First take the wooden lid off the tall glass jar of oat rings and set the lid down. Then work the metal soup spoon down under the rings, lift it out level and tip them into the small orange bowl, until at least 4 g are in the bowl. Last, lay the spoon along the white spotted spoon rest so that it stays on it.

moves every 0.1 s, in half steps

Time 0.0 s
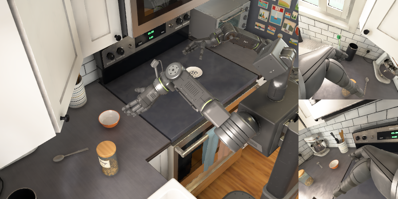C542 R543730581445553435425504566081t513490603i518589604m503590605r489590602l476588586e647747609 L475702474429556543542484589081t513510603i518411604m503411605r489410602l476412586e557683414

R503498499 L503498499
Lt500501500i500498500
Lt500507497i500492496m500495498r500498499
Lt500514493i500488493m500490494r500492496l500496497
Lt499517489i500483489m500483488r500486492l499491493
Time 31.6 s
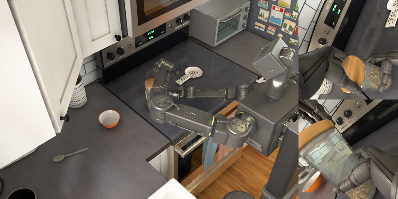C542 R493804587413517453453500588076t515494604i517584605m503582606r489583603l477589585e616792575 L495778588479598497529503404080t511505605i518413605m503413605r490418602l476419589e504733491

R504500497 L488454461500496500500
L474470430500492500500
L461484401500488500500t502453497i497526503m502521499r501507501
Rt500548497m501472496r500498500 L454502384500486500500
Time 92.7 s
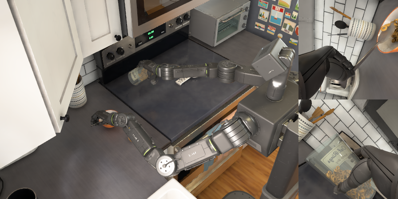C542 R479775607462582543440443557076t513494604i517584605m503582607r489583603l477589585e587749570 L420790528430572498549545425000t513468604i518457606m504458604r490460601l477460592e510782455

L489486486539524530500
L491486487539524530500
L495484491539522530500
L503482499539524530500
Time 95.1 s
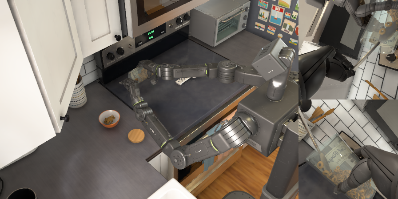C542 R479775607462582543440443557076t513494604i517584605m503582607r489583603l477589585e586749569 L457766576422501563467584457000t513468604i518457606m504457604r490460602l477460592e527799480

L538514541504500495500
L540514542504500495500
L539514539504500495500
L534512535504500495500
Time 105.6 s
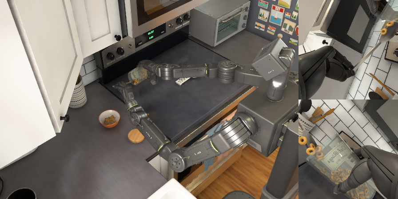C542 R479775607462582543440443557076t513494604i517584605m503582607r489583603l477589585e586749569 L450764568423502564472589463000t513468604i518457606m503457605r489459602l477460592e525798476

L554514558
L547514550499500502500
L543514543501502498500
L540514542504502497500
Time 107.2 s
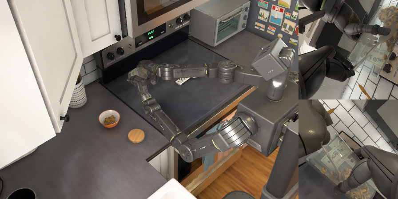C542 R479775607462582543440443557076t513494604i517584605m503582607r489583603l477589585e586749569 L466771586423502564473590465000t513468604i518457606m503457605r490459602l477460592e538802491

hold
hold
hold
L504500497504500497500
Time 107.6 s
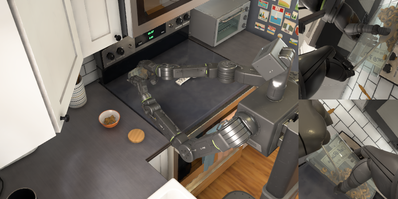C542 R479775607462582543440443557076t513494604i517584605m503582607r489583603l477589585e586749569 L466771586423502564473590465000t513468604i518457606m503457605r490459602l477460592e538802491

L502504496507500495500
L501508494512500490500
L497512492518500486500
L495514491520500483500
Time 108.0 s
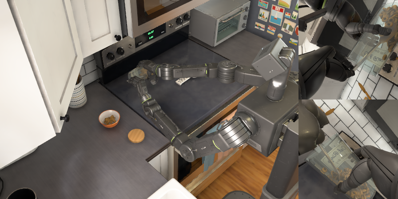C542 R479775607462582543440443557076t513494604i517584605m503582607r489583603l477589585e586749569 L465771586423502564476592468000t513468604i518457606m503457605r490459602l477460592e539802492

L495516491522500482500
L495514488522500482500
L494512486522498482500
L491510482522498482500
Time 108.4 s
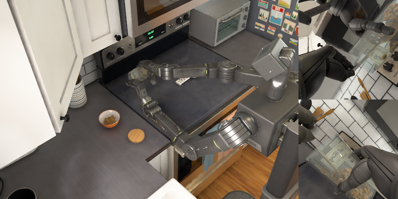C542 R479775607462582543440443557076t513494604i517584605m503582607r489583603l477589585e586749569 L464774585423502564485597479000t513468604i518457606m503457605r490459602l477460592e542803495

L489508481522498482500
L486506478520500483500
L482504473519500485500
L476498466
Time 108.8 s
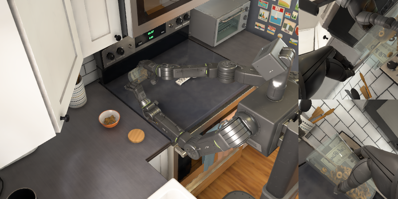C542 R479775607462582543440443557076t513494604i517584605m503582607r489583603l477589585e586749569 L462776582423502564494599490000t513468604i518457606m503457605r490459602l477460592e544803496

L471494459
L466488455504500497500
L464488451
L462488450
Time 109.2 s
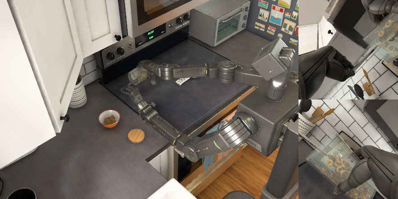C542 R479775607462582543440443557076t513494604i517584605m503582607r489583603l477589585e586749569 L456775575424502564497600494000t513468604i518457606m503457605r490459602l477460592e542804493

L460488449
L461490448
L461490448
L460492445
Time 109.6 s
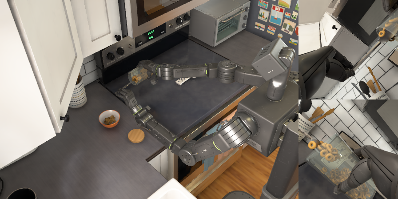C542 R479775607462582543440443557076t513494604i517584605m503582607r489583603l477589585e586749569 L450774567424502564498600494000t513468604i518457606m503457605r490459602l477460592e537803487

L460494445
L458496444
L459496447
L459500447500498500500
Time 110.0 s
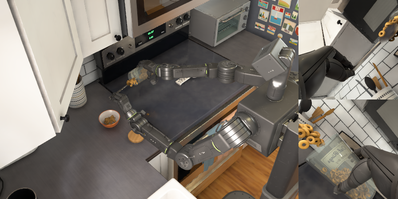C542 R479775607462582543440443557076t513494604i517584605m503582607r489583603l477589585e586749569 L443774559424502565498600494000t513468604i518457606m503457605r490459602l477460592e532802481

L459504447500496500500
L459510447500494500500
L459512447499494502500
L459514447497494501500
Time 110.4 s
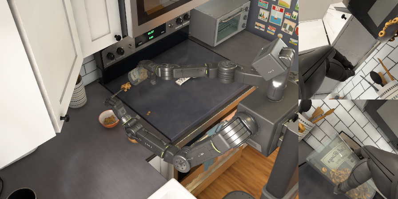C542 R479775607462582543440443557076t513494604i517584605m503582607r489583603l477589585e586749569 L436775551422502563497600494000t513468604i518457606m503457605r490459602l477460592e529801477

L461516448497494501500
L461516448498494499500
L461516448498494499500
L460514449498494499500
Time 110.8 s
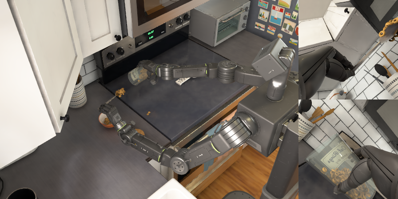C542 R479775607462582543440443557076t513494604i517584605m503582607r489583603l477589585e586749569 L431778544421502561497600493000t513468604i518457606m503457605r490459602l477460592e526799473

L458514449497494501500
L459514447497494501500
L461516448497494501500
L463516448498494499500
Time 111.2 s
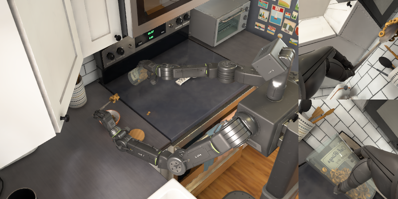C542 R479775607462582543440443557076t513494604i517584605m503582607r489583603l477589585e587749569 L423781535419503558497600491000t513468604i518457606m503457605r490459602l477460592e522796471

L466518452498494499500
L473524460490494497500r501505497
L484530470483494494500
L494534481476496490500
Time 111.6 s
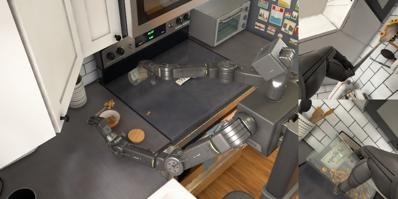C542 R479775607462582543440443557076t513494604i517584605m503582607r489583603l477589585e587749569 L418785528417506556499599488000t513468604i518457606m503457605r490459602l477460592e519794469

L503538490470496488500
L507538495467496486500
L511536496464494487500
L512532499462494486500
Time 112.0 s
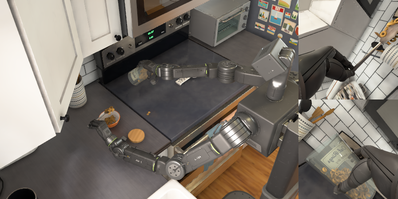C542 R479775607462582543440443557076t513494604i517584605m503582607r489583603l477589585e587749569 L418791527417520552506596472000t513468604i518457606m503457605r490459602l477460592e520795463

L512526499461492485500
L512516503461492483500
L512508503461490479500
L511498505461486474500
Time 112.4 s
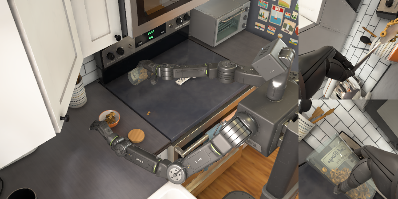C542 R479775607462582543440443557076t513494604i517584605m503582607r489583603l477589585e587749569 L419796527417537542516587453000t513468604i518457606m503457605r490459602l477460592e521796458

L511490505460484472500
L510484507461482470500
L509482509462480468500
L507480508462480468500
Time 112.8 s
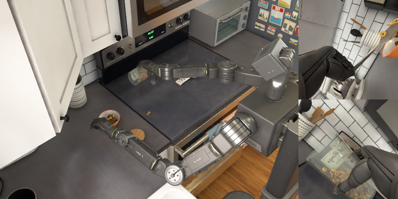C542 R479775607462582543440443557076t513494604i517584605m503582607r489583603l477589585e587749569 L419795528422557525533572439000t513468604i518457606m503457605r490459602l477460592e518792454

L507480508460480467500r500504498
L507478508460480467500
L508478506462482468500
L506480505467484473500
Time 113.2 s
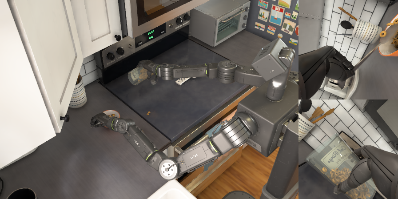C542 R479775607462582543440443557076t513494604i517584605m503582607r489583603l477589585e587749569 L420793528431572504551552431000t513468604i518457606m503457605r489459602l477460592e512785456

L506484505473486478500
L507488504483492485500
hold
L504494500495498496500
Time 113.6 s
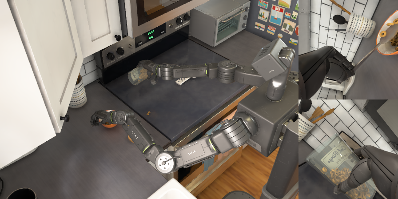C542 R479775607462582543440443557076t513494604i517584605m503582607r489583603l477589585e587749569 L421792529439579492559538429000t513468604i518457606m503457605r489459602l477460592e509781460

hold
hold
hold
hold
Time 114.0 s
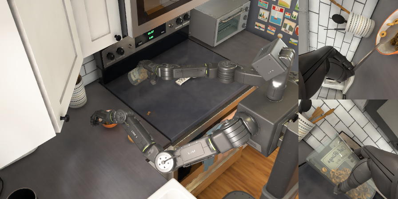C542 R479775607462582543440443557076t513494604i517584605m503582607r489583603l477589585e587749569 L421792529440579490560537429000t513468604i518457606m503457605r489459602l477460592e509781460

hold
L505492504506500496500
L505488512512500493500
L505480522522500486500
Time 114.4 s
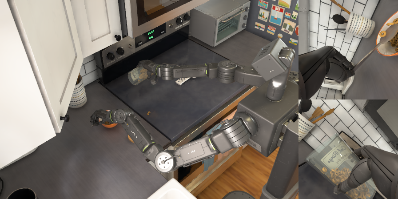C542 R479775607462582543440443557076t513494604i517584605m503582607r489583603l477589585e587749569 L421791529441580492560538430000t513468604i518457606m503457605r489459602l477460592e509781461

L505474531528500483500
L506468538533500478500
L506466538536500477500
L506470534532500480500
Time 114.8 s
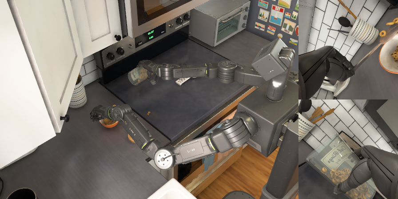C542 R479775607462582543440443557076t513494604i517584605m503582607r489583603l477589585e587749569 L421788534448585503564541435000t513468604i518457606m503457605r489459602l477460592e508780465

L505476527526500484500
L505484518
hold
hold
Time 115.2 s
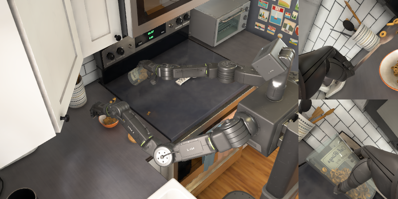C542 R479775607462582543440443557076t513494604i517584605m503582607r489583603l477589585e587749569 L421785539455588515568544441000t513468604i518457606m503457605r489459602l477460592e508779468

L504496500
hold
hold
hold
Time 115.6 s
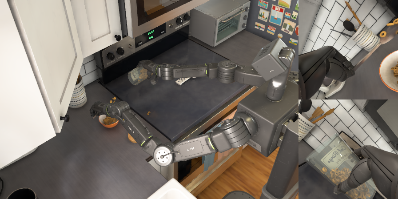C542 R479775607462582543440443557076t513494604i517584605m503582607r489583603l477589585e587749569 L421785539455588515568544441000t513468604i518457606m503457605r489459602l477460592e508779468

hold
hold
hold
hold
L510492503505504507500
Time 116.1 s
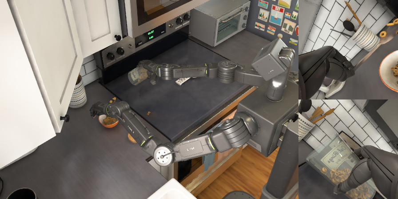C542 R479775607462582543440443557076t513494604i517584605m503582607r489583603l477589585e587749569 L421785539455588515568544441000t513468604i518457606m503457605r489459602l477460592e508779468

L515486505511506514500
L525478512516510526500
L532470516521512535500e519532471
L537466520525514541500
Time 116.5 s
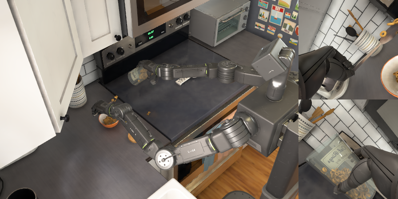C542 R479775607462582543440443557076t513494604i517584605m503582607r489583603l477589585e587749569 L424783541447582522560554442000t513468604i518457606m503457605r489459602l477460592e510782465

L539464521527516544500
L538464523527516544500
L538466523528516547500
L538466523528516547500
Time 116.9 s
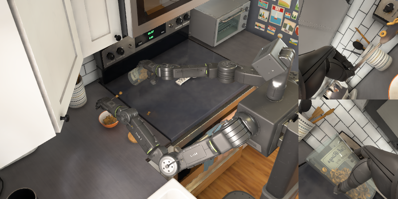C542 R479775607462582543440443557076t513494604i517584605m503582607r489583603l477589585e587749569 L428777545433564537541574446000t513468604i518457606m503457605r489459602l477460592e514788462

L538466523528516547500
L538466523528516547500
L536466522528516547500
L536468522528516547500
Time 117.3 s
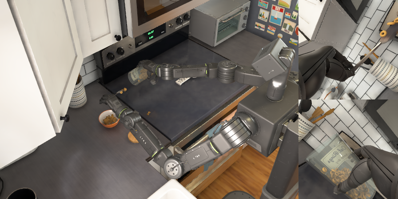C542 R479775607462582543440443557076t513494604i517584605m503582607r489583603l477589585e587749569 L433771549423540550516588455000t513468604i518457606m503457605r489459602l477460592e519794463

L535468524528516547500
L535468524529516545500
L537472529525516544500
L543476539515512538500
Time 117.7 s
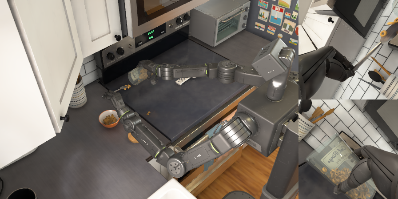C542 R479775607462582543440443557076t513494604i517584605m503582607r489583603l477589585e586749569 L437766553422513561491594468000t513468604i518457606m503457605r489458602l477460592e522797468

L551480550503508530500
L558486559492504525500
L562490564486502520500
L561496566485502517500t501475488m501504498
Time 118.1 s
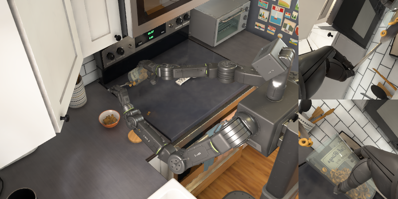C542 R479775607462582543440443557076t513494604i517584605m503582607r489583603l477589585e586749569 L445763561423502563476592468000t513468604i518457606m503457605r489458602l477460592e524798473

L561502566485502513500
L558508564489500508500
L553512559492500507500
L547512550496500503500
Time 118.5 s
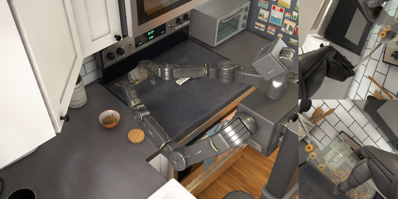C542 R479775607462582543440443557076t513494604i517584605m503582607r489583603l477589585e586749569 L453764571423502563471588462000t513467604i518457606m504457605r489458602l477460592e526799478

L538510541500500500500
L534510535
L532510531504502497500
L532512531504502497500
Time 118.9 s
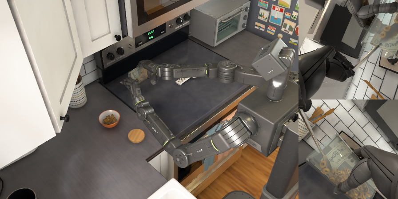C542 R479775607462582543440443557076t513494604i517584605m503582607r489583603l477589585e586749569 L458766577423502563471588462000t513467604i518457606m504457605r489458602l477460592e530800483

L532512531504500495500
L531512533504500495500
L532512531
L529510527504500497500
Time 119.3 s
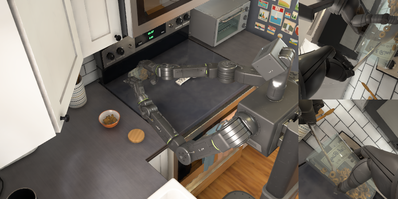C542 R479775607462582543440443557076t513494604i517584605m503582607r489583603l477589585e586749569 L462769582423502564473589464000t513467604i518457606m504457605r489458602l477460592e535802488

L524508523
hold
hold
hold
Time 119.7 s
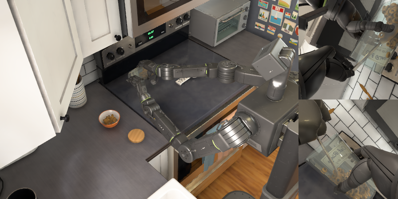C542 R479775607462582543440443557076t513494604i517584605m503582607r489583603l477589585e586749569 L465770585423502564473590465000t513467604i518457606m504457605r489458602l477460592e537802491

L504498500
hold
Lt503475488
hold
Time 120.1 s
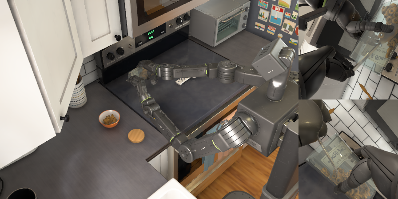C542 R479775607462582543440443557076t513494604i517584605m503582607r489583603l477589585e586749569 L465770585423502564473590465000t513467604i518457606m504457605r489458602l477460592e537802491

hold
hold
hold
hold
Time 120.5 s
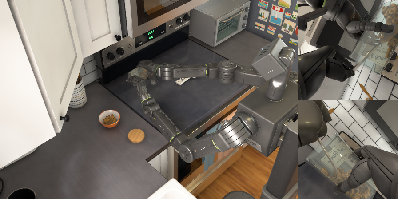C542 R479775607462582543440443557076t513494604i517584605m503582607r489583603l477589585e586749569 L465770585423502564473590465000t513467604i518457606m504457605r489458602l477460592e537802491

L504500497504500497500
L502504496507500495500
L501510494514500489500
L499512493518500486500
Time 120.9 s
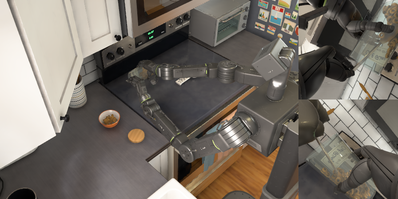C542 R479775607462582543440443557076t513494604i517584605m503582607r489583603l477589585e586749569 L465770585423502564475591467000t513467604i518457606m504457605r489458602l477460592e538802491

L497514492520500483500
L495516491521500484500
L495516488522500482500
L494514486522500482500
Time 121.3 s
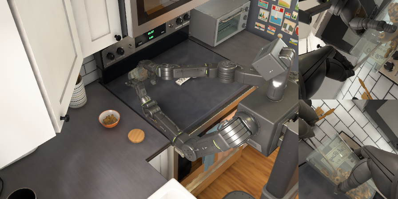C542 R479775607462582543440443557076t513494604i517584605m503582607r489583603l477589585e586749569 L463773584423502564484596478000t513468604i518457606m504457605r489458602l477460592e541803494

L492514485522500482500
L491512482522500482500
L489510481522500482500
L486506478520500483500
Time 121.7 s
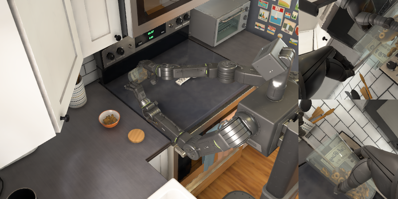C542 R479775607462582543440443557076t513494604i517584605m503582607r489583603l477589585e586749569 L462776581424501565493599489000t513468604i518457606m504457605r489458602l477460592e544803496

L480502472515500487500
L475496465511498492500
L467492457
L466488452
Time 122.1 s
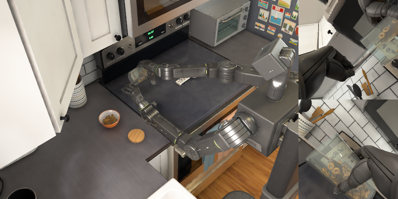C542 R479775607462582543440443557076t513494604i517584605m503582607r489583603l477589585e586749569 L458776577424501564499600496000t513468604i518457606m504457605r489458602l477460592e543803495

L463488448
L461488448500500500500
L461488448
L459488447
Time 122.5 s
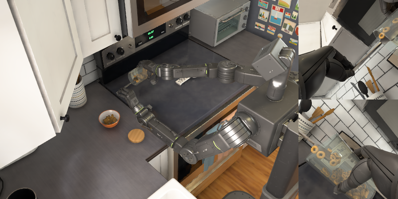C542 R479775607462582543440443557076t513494604i517584605m503582607r489583603l477589585e586749569 L451775569423501564499600496000t513468604i518457606m504457605r489458602l477460592e539804490

L459490447499500502500
L459490447
L459492447
L460494445497498501500
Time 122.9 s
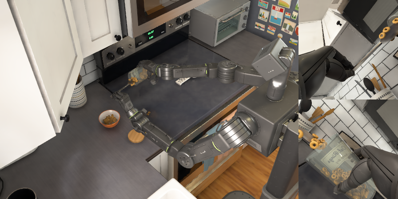C542 R479775607462582543440443557076t513494604i517584605m503582607r489583603l477589585e586749569 L445774561423501564498600496000t513468604i518457606m504457605r489458602l477460592e534803484

L460498445
L459504447497496501500
L459508447
L459512447497494501500
